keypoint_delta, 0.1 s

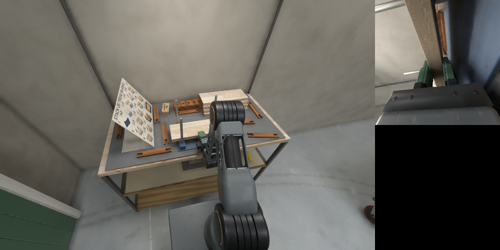R 83 654 552, -21 6 97, 1 100 -6, 24. Base. Head -12 46. Camera 727, 0 72 70, 100 0 0

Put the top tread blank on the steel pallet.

R500499500499480501501520499 E500500
